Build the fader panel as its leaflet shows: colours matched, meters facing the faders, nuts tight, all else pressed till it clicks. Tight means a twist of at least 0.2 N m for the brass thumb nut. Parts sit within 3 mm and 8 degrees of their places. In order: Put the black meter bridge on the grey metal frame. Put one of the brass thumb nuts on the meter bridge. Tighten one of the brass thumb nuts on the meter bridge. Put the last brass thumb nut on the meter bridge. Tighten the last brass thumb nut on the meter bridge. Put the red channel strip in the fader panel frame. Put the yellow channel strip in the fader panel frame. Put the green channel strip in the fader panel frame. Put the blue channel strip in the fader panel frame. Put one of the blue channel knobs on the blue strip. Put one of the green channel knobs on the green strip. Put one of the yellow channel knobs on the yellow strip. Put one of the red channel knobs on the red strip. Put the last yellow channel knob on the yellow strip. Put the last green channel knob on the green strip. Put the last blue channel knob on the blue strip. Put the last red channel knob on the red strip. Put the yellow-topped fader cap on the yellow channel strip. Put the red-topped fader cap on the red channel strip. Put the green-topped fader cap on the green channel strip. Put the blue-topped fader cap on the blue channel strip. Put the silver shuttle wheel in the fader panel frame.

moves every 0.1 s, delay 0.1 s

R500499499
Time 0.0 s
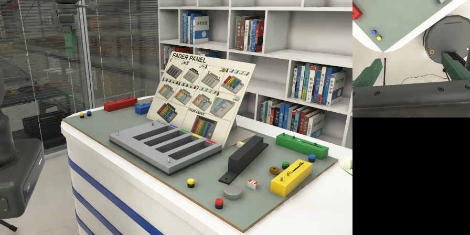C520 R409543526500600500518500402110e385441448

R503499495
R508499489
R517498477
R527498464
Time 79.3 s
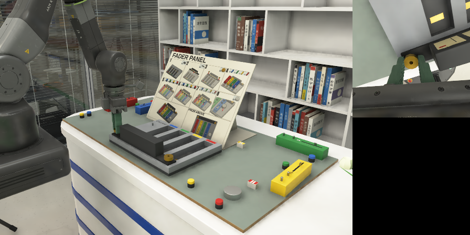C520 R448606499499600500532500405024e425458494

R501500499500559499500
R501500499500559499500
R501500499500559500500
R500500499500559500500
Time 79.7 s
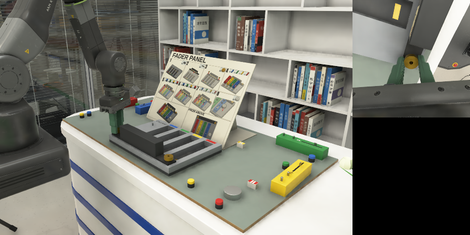C520 R449606499500600500446500416024e425458495

R500500499500559499500
R500500499500560499500
R500500499500556500515
R500500498500534500510
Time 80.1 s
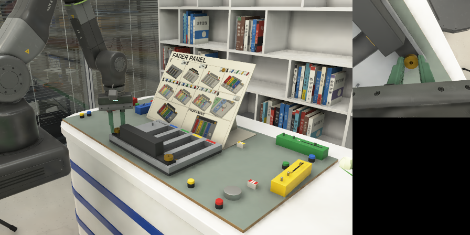C520 R449606499500600500400500490024e425458494

R500500498500512499500
hold
R500500499
hold
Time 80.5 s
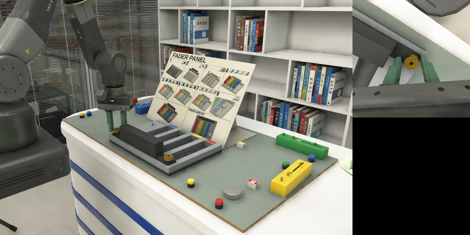C520 R449606499500600500402500521034e425458495

R500499500500496500500
R500499500500476500500
R499500499500455500500
R499500499500446500500
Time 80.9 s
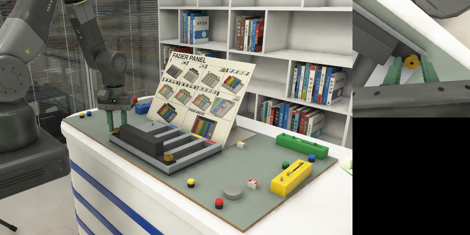C520 R449606499500600500400500506034e425458494

R500500500500444500500
R500499500500444500500
R499499499500444500500
R499499499500444500500
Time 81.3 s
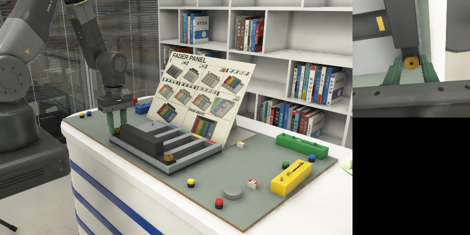C520 R449606499500600500428500431034e425458495

R500500499500444500500
R500500500500444500500
R500500500500444500500
R499499499500444500500
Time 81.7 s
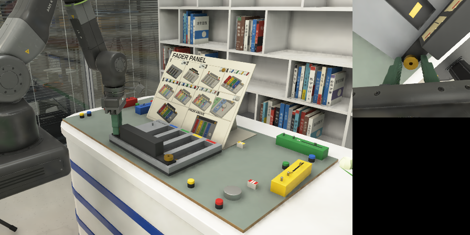C520 R449606499500600500504500400034e425458495

R499499499500444500500
R500499499500444500500
R500500500500444500500
R500500499500444499500
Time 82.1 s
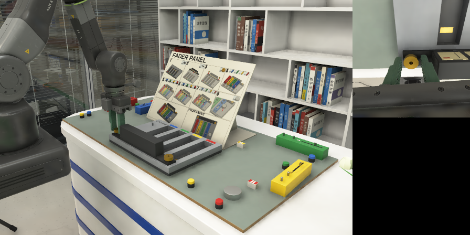C520 R449606499500600500578500437034e425458494

R499500499500444499500
R499499500500444500500
R500499500500444500500
R500500499500444500500
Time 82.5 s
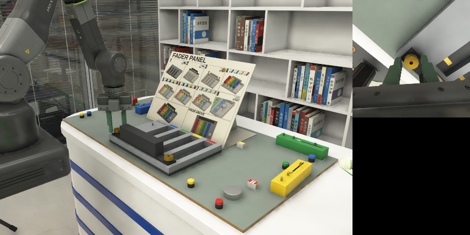C520 R449606499500600500599500516034e425458495

R500500499500444500500
R500499499500444500500
R499499499500444500500
R499500499500444500500
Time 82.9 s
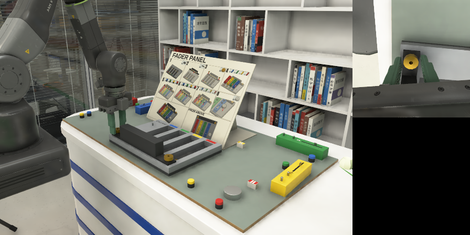C520 R449606499500600500553500585034e425458494

R500500500500444500500
R500499500500444500500
R499499499500448500466
R499500499500468500500
